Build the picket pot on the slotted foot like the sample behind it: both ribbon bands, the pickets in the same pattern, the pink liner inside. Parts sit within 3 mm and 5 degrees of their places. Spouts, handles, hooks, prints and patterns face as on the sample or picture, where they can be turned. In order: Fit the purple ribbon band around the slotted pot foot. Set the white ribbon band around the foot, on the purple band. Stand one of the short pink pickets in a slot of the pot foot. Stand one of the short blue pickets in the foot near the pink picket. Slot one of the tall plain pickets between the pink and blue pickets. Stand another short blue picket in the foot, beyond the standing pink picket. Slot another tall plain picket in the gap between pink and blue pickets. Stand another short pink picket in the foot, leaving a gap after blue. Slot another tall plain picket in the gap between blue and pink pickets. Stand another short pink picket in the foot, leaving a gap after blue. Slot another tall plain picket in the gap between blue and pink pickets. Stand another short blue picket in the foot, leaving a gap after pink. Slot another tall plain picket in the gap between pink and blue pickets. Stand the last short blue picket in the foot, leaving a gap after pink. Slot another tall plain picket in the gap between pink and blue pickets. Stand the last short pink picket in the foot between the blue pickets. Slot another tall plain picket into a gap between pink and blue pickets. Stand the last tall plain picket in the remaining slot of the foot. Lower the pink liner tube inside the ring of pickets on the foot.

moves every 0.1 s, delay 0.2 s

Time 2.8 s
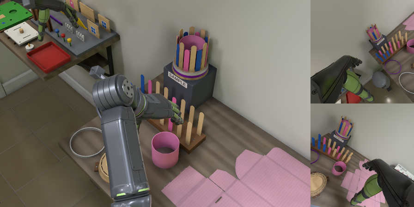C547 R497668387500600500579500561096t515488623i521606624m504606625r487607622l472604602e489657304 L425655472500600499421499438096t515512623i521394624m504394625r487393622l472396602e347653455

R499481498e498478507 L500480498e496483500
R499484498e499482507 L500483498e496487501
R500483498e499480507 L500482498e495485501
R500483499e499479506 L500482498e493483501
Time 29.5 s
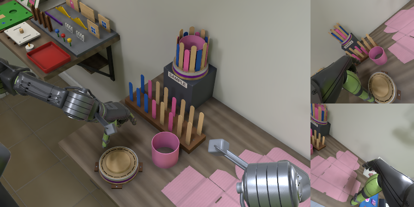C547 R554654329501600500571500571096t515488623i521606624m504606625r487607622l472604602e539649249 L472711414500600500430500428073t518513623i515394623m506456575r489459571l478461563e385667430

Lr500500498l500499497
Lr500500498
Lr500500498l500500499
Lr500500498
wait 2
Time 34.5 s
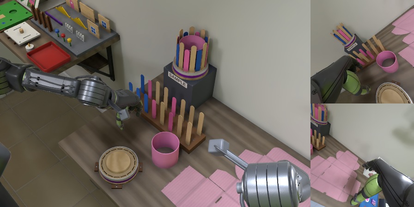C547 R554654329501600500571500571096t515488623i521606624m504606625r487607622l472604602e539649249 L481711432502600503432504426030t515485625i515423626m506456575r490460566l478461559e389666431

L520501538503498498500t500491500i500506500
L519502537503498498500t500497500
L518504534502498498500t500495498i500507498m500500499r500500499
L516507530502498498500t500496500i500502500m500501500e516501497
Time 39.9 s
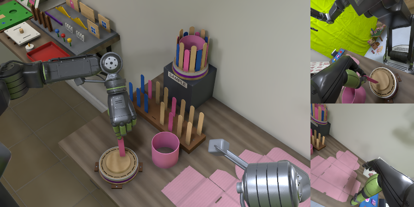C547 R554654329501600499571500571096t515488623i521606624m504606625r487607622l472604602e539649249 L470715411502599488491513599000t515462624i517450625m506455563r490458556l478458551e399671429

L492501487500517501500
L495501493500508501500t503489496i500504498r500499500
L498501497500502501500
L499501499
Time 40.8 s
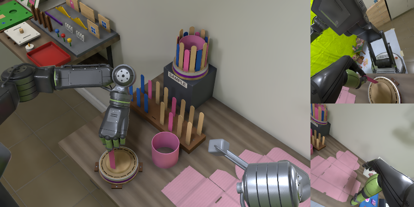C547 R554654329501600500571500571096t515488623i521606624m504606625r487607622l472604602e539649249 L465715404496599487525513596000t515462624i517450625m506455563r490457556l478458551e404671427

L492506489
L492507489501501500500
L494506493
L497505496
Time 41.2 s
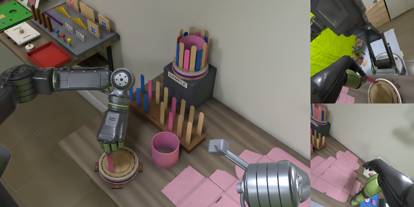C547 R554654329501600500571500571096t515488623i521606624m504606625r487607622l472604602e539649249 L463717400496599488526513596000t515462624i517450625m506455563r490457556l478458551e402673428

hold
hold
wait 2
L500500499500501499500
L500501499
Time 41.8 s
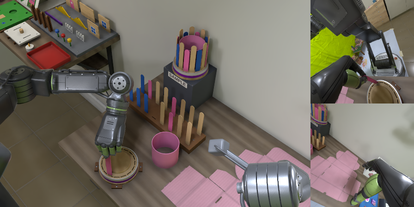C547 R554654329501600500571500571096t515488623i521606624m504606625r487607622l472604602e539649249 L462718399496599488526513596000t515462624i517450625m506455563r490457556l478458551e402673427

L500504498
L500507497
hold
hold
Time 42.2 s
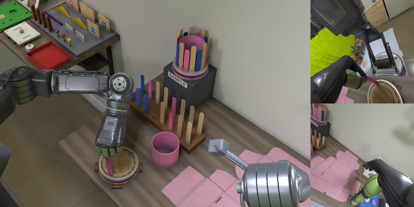C547 R554654329501600500571500571096t515488623i521606624m504606625r487607622l472604602e539649249 L463719399497599488527512595000t515462624i517450625m506455563r490457556l478458551e402674427

hold
L497504498502501499500
L496507498503502497500
L496508498
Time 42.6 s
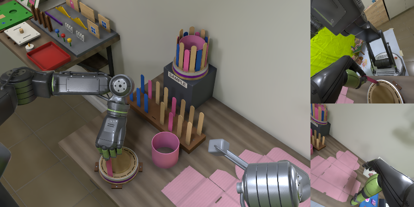C547 R554654329501600500571500571096t515488623i521606624m504606625r487607622l472604602e539649249 L463720398497599489528511595000t515462624i517450625m506455563r490457556l478458551e402674427

L498508499
hold
L499505500
hold
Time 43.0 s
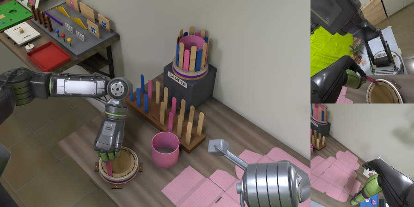C547 R554654329501600500571500571096t515488623i521606624m504606625r487607622l472604602e539649249 L462722398499600491529509595000t515462624i517450625m506455563r490457556l478458551e401675427

hold
L499505500
L499508500
L499509500
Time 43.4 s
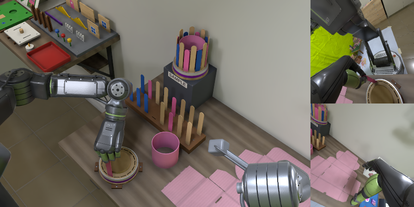C547 R554654329501600500571500571096t515488623i521606624m504606625r487607622l472604602e539649249 L462722398499600491529509595000t515462624i517450625m506455563r490457556l478458551e400675427

L499508500
hold
hold
Lt502491497i500503499
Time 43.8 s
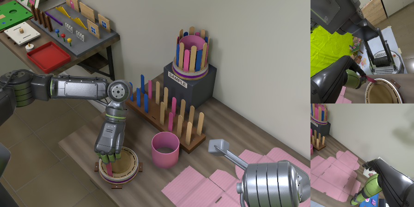C547 R554654329501600500571500571096t515488623i521606624m504606625r487607622l472604602e539649249 L462724398499600491529509595000t515462624i517450625m506455563r490457556l478458551e401676427

Lt501497499i500501500
Lt500501500i500499500
Lt500504500i500497501
Lt500505500i499496501
Lt500512500i497482501m500501505r500502503l500501504
Lt500509500i498485500m500501506r500501503l500501503
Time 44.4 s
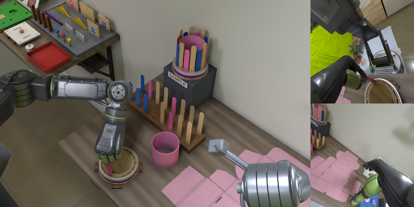C547 R554654329501600500571500571096t515488623i521606624m504606625r487607622l472604602e539649249 L462725398499600491529509595000t515465624i517447626m506455563r490457556l478458551e401676427

Lt500502500i499491499m500501508r500502507l501502506
Lt500497500i500500499r500500504l501501503
Lm500500505r500500503l500500503
Lm500500502r500500502l500500502
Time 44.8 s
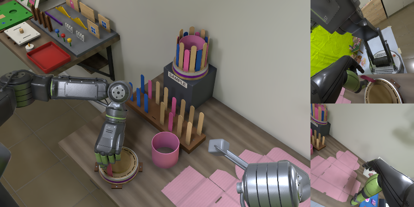C547 R554654329501600500571500571096t515488623i521606624m504606625r487607622l472604602e539649249 L462725398499600491529509595010t515471624i515435626m506457571r490459562l478461556e401676427

L499500499m500500502r500500502
L499498499r500500502
L499490500m500500501r500500502l501500501e500491503
L500481502501498500500
L504476512500490500500r500501501
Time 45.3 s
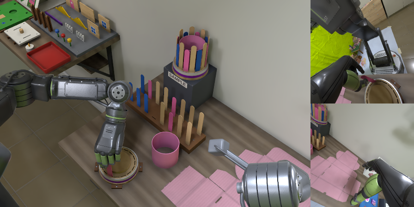C547 R554654329501600500571500571096t515488623i521606624m504606625r487607622l472604602e539649249 L462724398499600491529509595008t515470624i515436626m506457574r490459564l478461558e401675427

L508478524500479500500
L512487533500469500500
L513496536499462500500
L513501536499459500500
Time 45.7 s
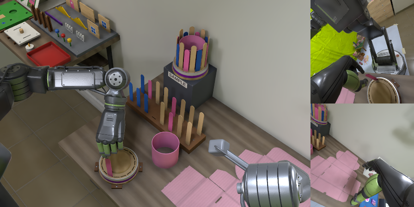C547 R554654329501600500571500571096t515488623i521606624m504606625r487607622l472604602e539649249 L465715405501600491508509599008t515470624i515437626m506457574r490460566l479461559e396671429

L513502536500458500500e475497502
L514502535500457499500e476495502
L514501535500457499500
L513502535500458499500
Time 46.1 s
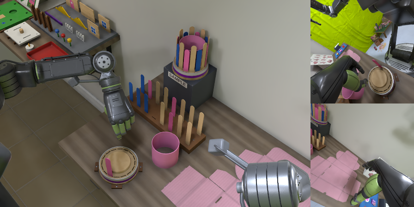C547 R554654329501600500571500571096t515488623i521606624m504606625r487607622l472604602e539649249 L471715421505600492450509586008t515470624i515437626m506457574r490460566l479461559e387670430

L513502535500458499500
L514501534500458500500
L514501533500458500500e494489502
L514501534501458499500e498489502
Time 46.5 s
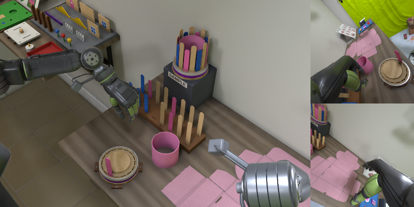C547 R554654329501600500571500571096t515488623i521606624m504606625r487607622l472604602e539649249 L477715437509600496409510540008t515470624i515437626m506457574r490460566l479461559e380669430

L514501534501458499500
L515501533501458499500
L516502534501458499500
L516503534501458500500
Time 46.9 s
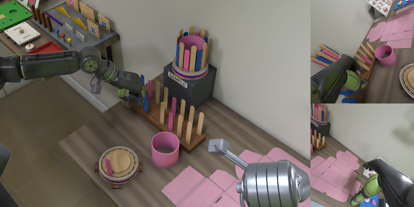C547 R554654329501600500571500571096t515488623i521606624m504606625r487607622l472604602e539649249 L483715452510600502403510480008t515470624i515437626m506457574r490460566l479461559e382665431

L515504532501460500500
L510509522501471499500
L505514512501484500500
L502511504501493500500
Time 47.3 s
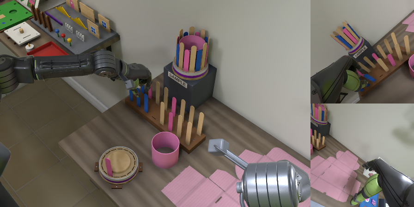C547 R554654329501600499571500571096t515488623i521606624m504606625r487607622l472604602e539649249 L489717466507599507430510429008t515470624i515437626m506457574r490460566l479461559e394667430

L500505500501498500500
hold
hold
hold
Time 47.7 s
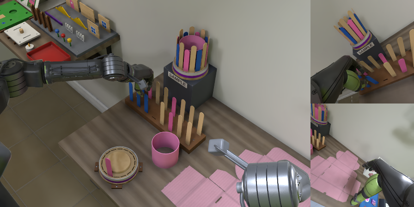C547 R554654329501600500571500571096t515488623i521606624m504606625r487607622l472604602e539649249 L490720468507599508437511423008t515470624i515437626m506457574r490460566l479461559e396669429

L499506500t500496500i501506500
L499512500
L499514499t500496500i501506500
L499512499t500496500i501506500
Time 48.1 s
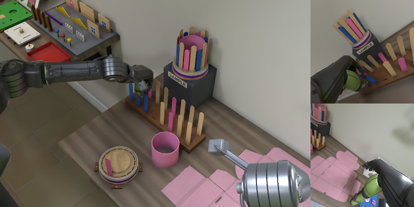C547 R554654329501600500571500571096t515488623i521606624m504606625r487607622l472604602e539649249 L490723469507599509437511423003t515467624i516441626m506457574r490460566l479461559e396670429

L499508500t500496500i500505500
L500504500t500496500i501506499
Lt500496500i500504499
L499501499t500496500
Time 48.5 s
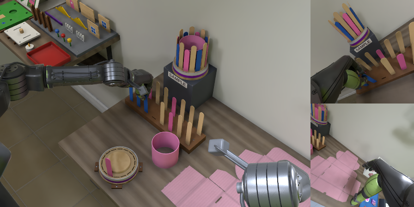C547 R554654329501600500571500571096t515488623i521606624m504606625r487607622l472604602e539649249 L490726469507599509437511423000t515463624i516447626m506457574r490460566l479461559e396672429

Lt500497499i500504499e500497501
Lt501494497i502508497m500500498r500500498l500500498
Lt501492497i502511496m500500497r500500497
Lt501491497m500500497l501500497
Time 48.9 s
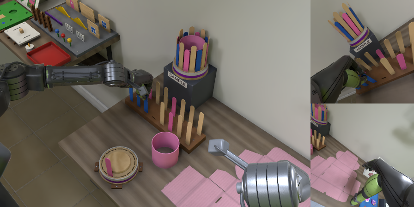C547 R554654329501600500571500571096t515488623i521606624m504606625r487607622l472604602e539649249 L490726468507599509437511423000t515462624i517448625m506457574r490460565l479461559e396671429

Lt501490497m500500497r500500497
Lm500500497r500500497l501499498
L499499500m500500497l500500498
L499492500m500500497r500500497l500500498
L499484499
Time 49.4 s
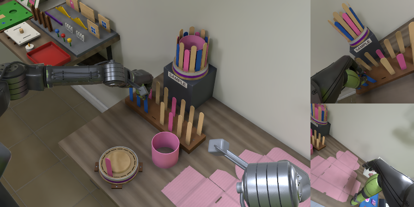C547 R554654329501600500571500571096t515488623i521606624m504606625r487607622l472604602e539649249 L489726469507599509437511423000t515461624i517449625m506457568r490460561l479460555e396671429

L493480493500501500500m500500497r500499497l500499498
L487480485500503500500
L479486470500506500500
L474493456500508500500m500499498r500499498l500499498e466494502
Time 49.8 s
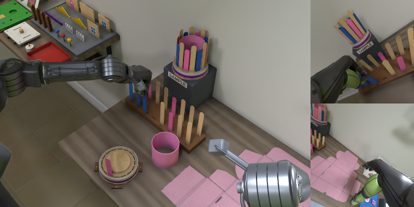C547 R554654329501600500571500571096t515488623i521606624m504606625r487607622l472604602e539649249 L488719467507599509436511424000t515461624i517449625m506457566r490459558l479460553e394669430

L474498447500510500500
L477499444500511500500
L479499442499511500500t502491497m500499499r499498499
L480499442499511500500
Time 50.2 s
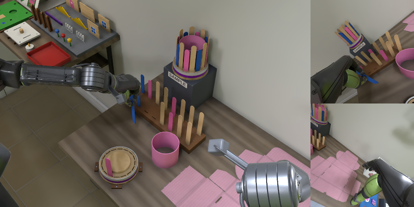C547 R554654329501600500571500571096t515488623i521606624m504606625r487607622l472604602e539649249 L477716445509599508426512434000t515461624i517449625m506456563r490458556l478458551e378667430

L480501443499510501500e486499498
L481501446500509501500e489499499
L484502455500507500500e493500499
L488503467499505500500
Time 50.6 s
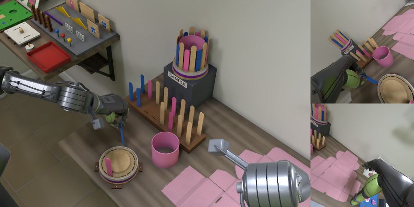C547 R554654329501600500571500571096t515488623i521606624m504606625r487607622l472604602e539649249 L469715421509599507417512446000t515461624i517449625m506455563r490457556l478458551e371667429

L492502478499504500500
L495501487
L497501494
hold
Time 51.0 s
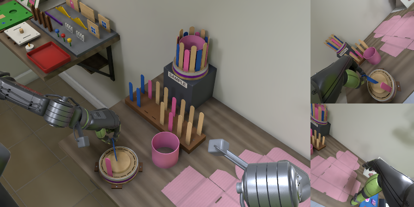C547 R554654329501600500571500571096t515488623i521606624m504606625r487607622l472604602e539649249 L466715410510599506414512450000t515461624i517449625m506455563r490457556l478458551e370667429

hold
hold
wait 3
L493502497
L486503494t503491497i501509497
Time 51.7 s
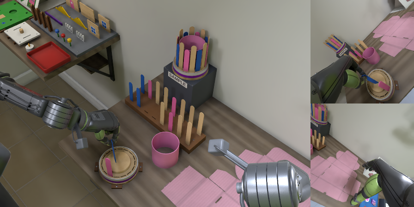C547 R554654329501600500571500571096t515488623i521606624m504606625r487607622l472604602e539649249 L466715410510599506414512450000t515461624i517449625m506455563r490457556l478458551e370667429

L483503493
L484503494
L487503495
L488503495
